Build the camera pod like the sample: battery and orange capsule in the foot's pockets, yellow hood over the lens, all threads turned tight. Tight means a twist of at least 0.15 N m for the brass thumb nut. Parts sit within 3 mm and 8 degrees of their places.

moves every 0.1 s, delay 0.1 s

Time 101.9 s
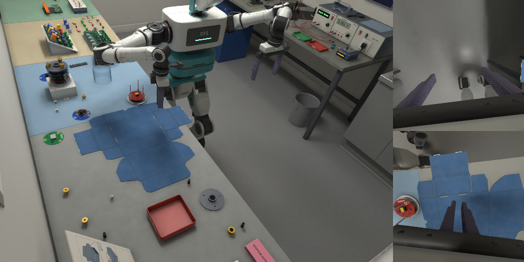C542 R482705507500600500527500404016e417662535 L607678550500600500414500449128e628622621

B555500501
B548500501
B540500500
B531500500
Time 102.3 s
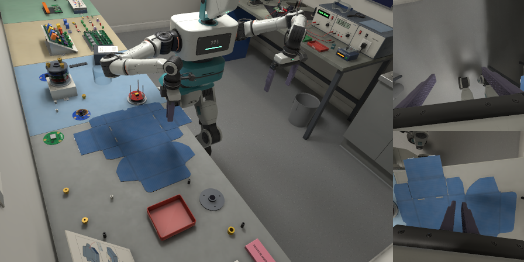C542 R494705487500600500527500404016e428662516 L618679531500600500414500449128e640622602

B520500500
B509500500
hold
hold
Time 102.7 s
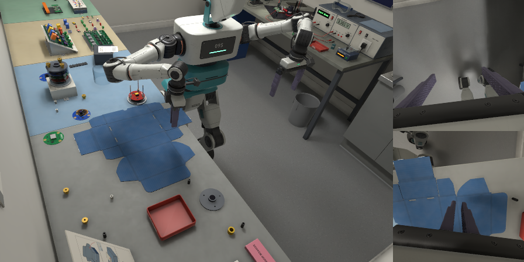C542 R496705483500600500527500404016e431662511 L621678527500600500414500449128e642622598

hold
hold
R499497500500497500526
R496493500500494500500
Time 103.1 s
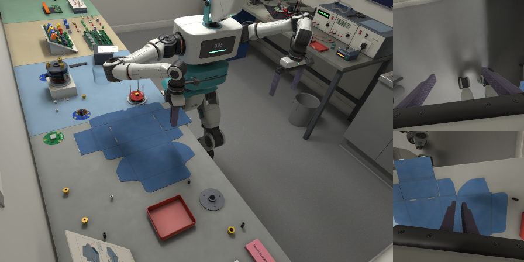C542 R496704483500600500529500404016e431661511 L620678527500600500414500449128e642622598

R489491500500489500500
R482490500500485500500
R478492500500483500500
R477494499500482500500
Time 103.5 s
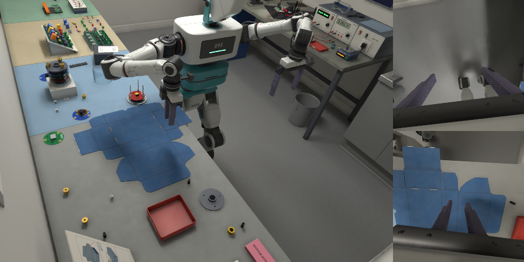C542 R489700483500600500548500412042e427660514 L620678527500600500414500449128e642622598

R476496499500482500500
R475497500500482500500
R475497500500482500500
R476498499500482501500
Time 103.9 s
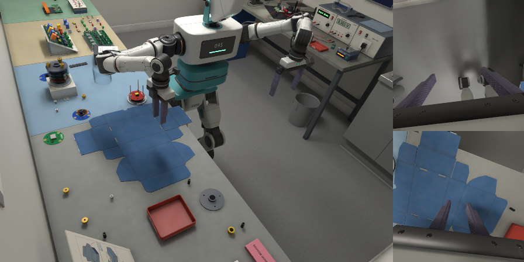C542 R478699482500600500570500429042e420659521 L620678527500600500414500449128e642622598

R476499499500481501500
R475499500500481500500
R475499500500482500500
R476500499500482500500
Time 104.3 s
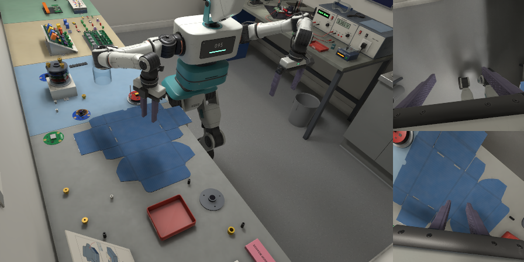C542 R467698481500600500587500451042e415657528 L620678527500600500414500449128e642622598

R476500499500482500500
R475500500500482500500
R475500500500482500500
R475501500500482501500
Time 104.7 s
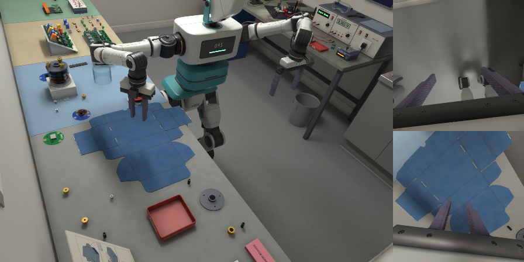C542 R456698481501600500597500477042e411656535 L620678527500600500414500449128e642622598

R476502499499481501500
R476502499499481500500
R475501500500482500500
R475501500500482500500
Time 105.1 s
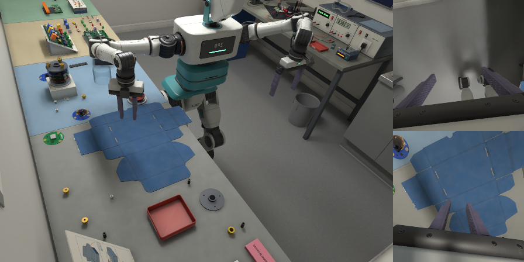C542 R446699480500600500600500505042e408654542 L620678527500600500414500449128e642622598

R476502499500482500500e496501510
R476502499500482501500
R476502499500481501500
R475503500500482500500
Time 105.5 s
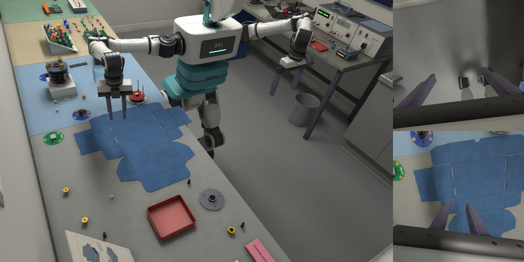C542 R435700479500600500594500533042e406654546 L620678527500600500414500449128e642622598

R475503500500482500500
R475503500500482500500
R476503499500481500500
R476503499500481501500
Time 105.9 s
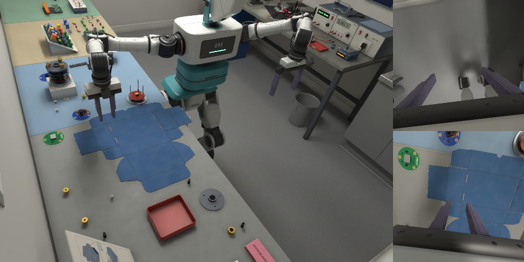C542 R424701479501600500582499558042e405653549 L620678527500600500414500449128e642622598

R476503500499482501500
R476503500499482500500
R475504500500482500500e499504503
R475505499500482501500e500502499
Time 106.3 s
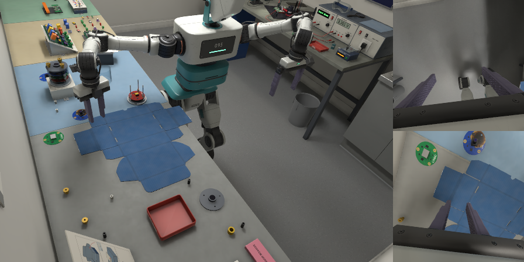C542 R413703478501600500563500578042e405653551 L620678527500600500414500449128e642622598

R476504499500481501500
R476504500500481500500
R476504500500482500500
R476506499500482501500
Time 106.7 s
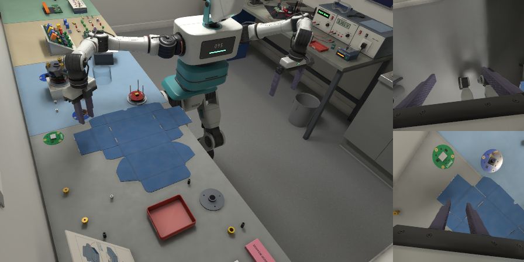C542 R402705478501600500538500592042e405653551 L620678527500600500414500449128e642623598

R477506499500482501500
R476506499500482500500
R476506500500482500500
R477507500500481501500
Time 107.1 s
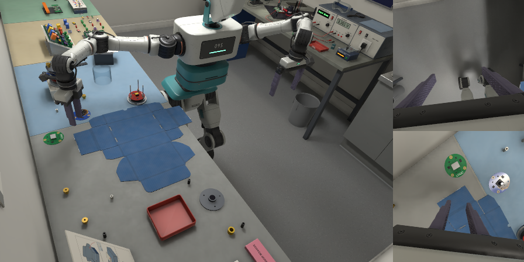C542 R392707477501600500512499599042e405653550 L620678527500600500414500449128e642623598

R477507499499481501500
R477508499499482500500
R477509500500482500500
R477509499500482501500
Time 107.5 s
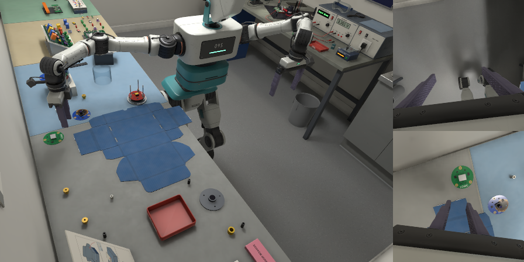C542 R382711477501600500483500599042e406653547 L620678527500600500414500449128e642623598

R477510499500482501500
R479510500500483501500
R488507500500489501500
R496502500
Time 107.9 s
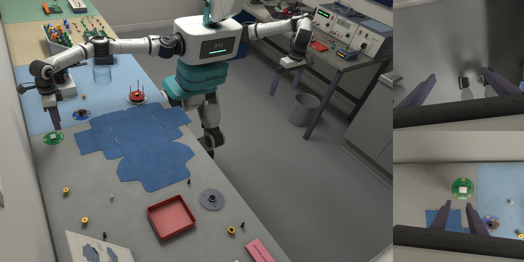C542 R373715476500600500461500592042e407654542 L620678527500600500414500449128e642623598

hold
R500500500500500500500
R500500500
hold
R498502500
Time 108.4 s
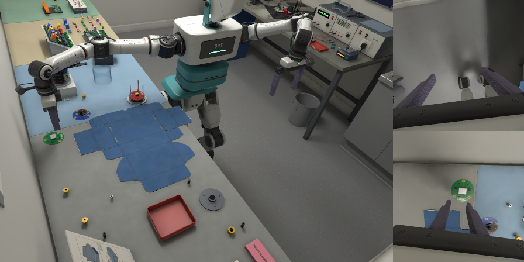C542 R373715476500600500461500592042e408654542 L620678527500600500414500449128e642623598

R487512500500497500500
R478522499500495500500
R481523499
R490518499
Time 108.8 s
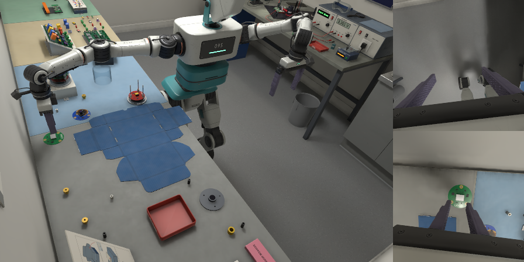C542 R367722475501600500457500590042e410656536 L620678527500600500414500449128e642623598

R496509500500499501500
hold
hold
R500504501
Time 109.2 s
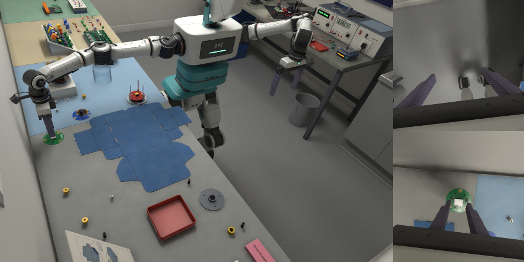C542 R366725475500600500456500590042e411657535 L620678527500600500414500449128e642623598

R500510501
R500514500500499500500
R500515500
R500513500
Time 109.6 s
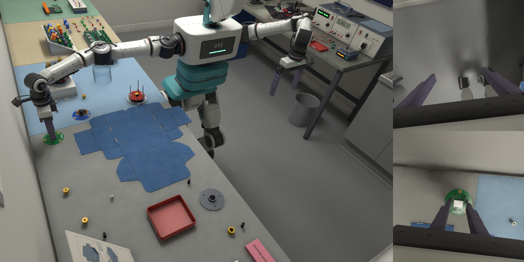C542 R366730476500600500455500589042e411657535 L620678527500600500414500449128e642623598

R500509500
R500505500
hold
hold
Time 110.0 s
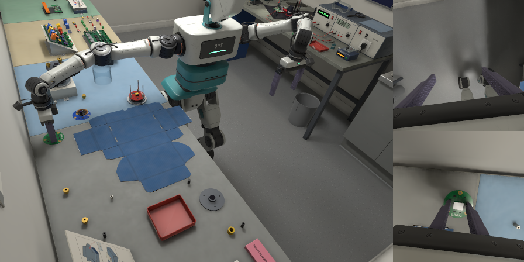C542 R366733476500600500455500589042e411658535 L620678527500600500414500449128e642623598

R500500500500500500460
R500500500500500500460
R500500500500500500460
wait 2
R500500500500500500473
hold
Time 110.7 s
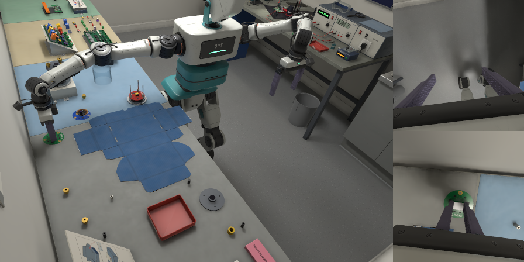C542 R366733476500600500455500589027e411658535 L620678527500600500414500449128e642623598

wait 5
R500492500
R501482500
R506468500500499500500
R512458501500498500500
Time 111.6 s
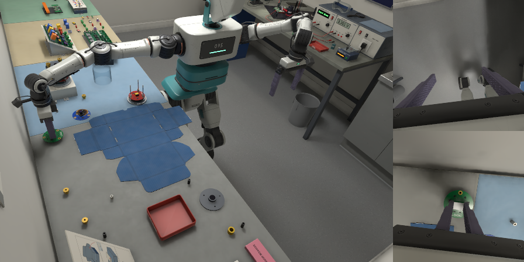C542 R367725476500600500455500589027e410656537 L620678527500600500414500449128e642623598

R522457503500498500500e491495521
R533461504500498499500
R542467504500498499500
R547473505501498499500
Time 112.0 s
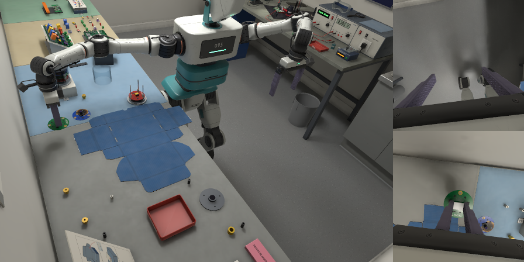C542 R380708477499600500452500588027e406653547 L620678527500600500414500449128e642622598

R550478504501498499500
R551482504500498499500
R553485505500498499500e499487512
R554487505501498498500e501480509
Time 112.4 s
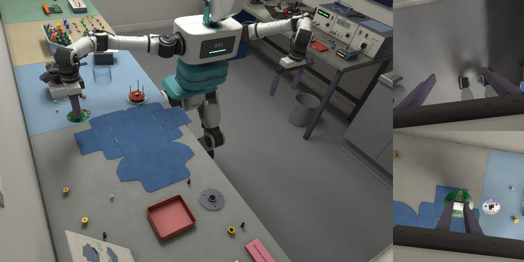C542 R401699480499600499449500586027e404650554 L620678527500600500414500449128e642622598

R555490505501497498500e502482504
R556492504e502486502
R556494505501498499500e502492496
R556496505501497499500
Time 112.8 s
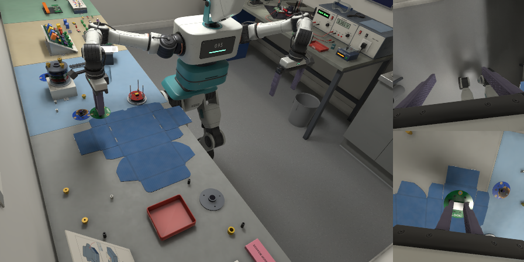C542 R425695483499600500447500585027e405644554 L620678527500600500414500449128e642622598

R556498505
R555499505500498498500e505500482
R555501505500498498500e506502479
R555503505501498499500
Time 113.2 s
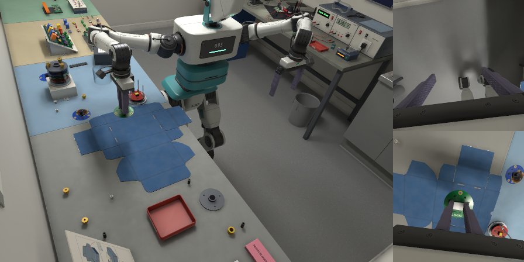C542 R449694486499600499444500583027e407645546 L620678527500600500414500449128e642622598

R553506505501498499500
R548510504
R533512503500499499500
R518511502
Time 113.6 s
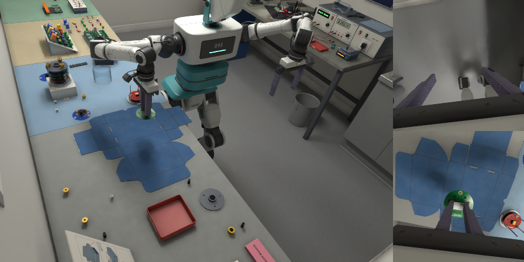C542 R469698489500600500442500581027e412654533 L621678527500600500414500449128e642622598

R508507501
hold
hold
hold
B499500500
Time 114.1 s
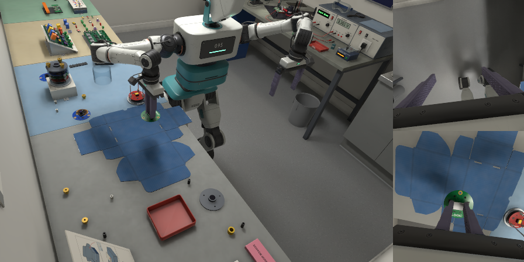C542 R471700489500600500442500581027e413654532 L620678527500600500414500449128e642622598

B493500500
B484500500
B472500500
B461500500
